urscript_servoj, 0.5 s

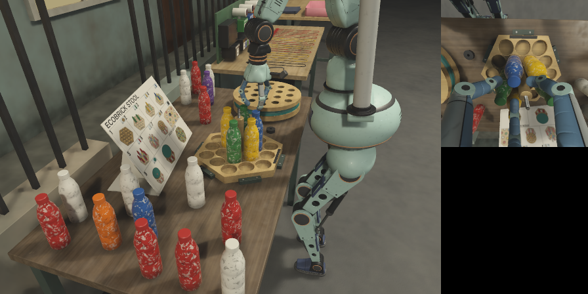R joints -38 11 134 -8 30 -16, 261 209 223, 1 0 -100, 49 87 0, 47, tips 0 -32 146, 27 16 146, -27 16 146. Torso joints 298. Base. Camera 12 1261 724, 30 -79 -54, -94 -33 -4
servoj([-0.6611, 0.1984, 2.3310, -0.1395, 0.5256, -0.2807])
rq_move(171)
set_thumb([0.000, -0.032, 0.146])
set_index([0.027, 0.016, 0.146])
set_middle([-0.027, 0.016, 0.146])
set_torso([0.298])
set_base([0.000, 0.000, 0.0000])

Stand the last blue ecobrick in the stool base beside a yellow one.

servoj([-0.6647, 0.1611, 2.3189, -0.1287, 0.5774, -0.2903])
rq_move(166)
set_thumb([0.000, -0.033, 0.146])
set_middle([-0.029, 0.016, 0.147])
